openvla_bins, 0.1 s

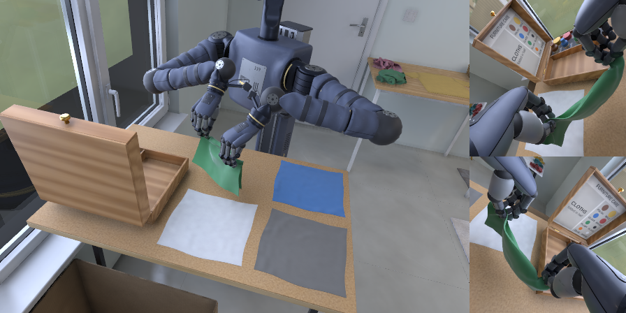R -93 -80 1087, -9 81 58, -53 45 -72, 0, tips 14 50 120, 19 56 126, 3 57 125, -13 50 122, -28 52 109. L -8 10 977, -8 84 54, 93 -13 34, 0, tips 16 -41 123, 22 -57 125, 4 -56 125, -13 -51 122, -27 -54 110. Base. Camera 1569, 9 -81 -58

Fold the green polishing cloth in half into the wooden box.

128 128 128 128 128 128 0 128 128 128 128 128 128 128 128 128 128 128 128 128 128 128 128 128 128 128 128 128 0 128 128 128 128 128 128 128 128 128 128 128 128 128 128 128 128 128 128
